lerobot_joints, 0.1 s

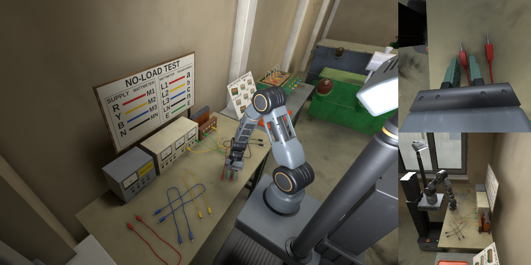R joints 22 34 133 31 32 -160, 330 -54 20, -13 35 -93, 94 33 -1, 22. Torso joints 509. Base. Camera 67 616 872, 47 -63 -62, -79 -61 2
{"j1.pos": 22.1, "j2.pos": 33.7, "j3.pos": 132.9, "j4.pos": 31.0, "j5.pos": 32.3, "j6.pos": -160.3, "grip.pos": 23, "t1.pos": 509.4, "forward.pos": 0.0, "left.pos": 0.0, "turn_left.pos": 0.0}

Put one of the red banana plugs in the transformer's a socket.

{"j1.pos": 22.1, "j2.pos": 33.7, "j3.pos": 132.9, "j4.pos": 31.0, "j5.pos": 32.3, "j6.pos": -160.3, "grip.pos": 0, "t1.pos": 509.4, "forward.pos": 0.0, "left.pos": 0.0, "turn_left.pos": 0.0}
